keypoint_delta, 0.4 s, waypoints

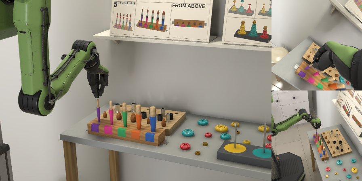R -164 545 1632, 0 100 1, 37 -1 93, 6, tips 15 36 124, 24 58 125, 6 56 125, -10 43 56. Base. Camera 707, -1 31 95, 100 3 0

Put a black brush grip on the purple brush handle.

R499505497505500509501499499t503513495i499492497m500494498r500500500 B500500500
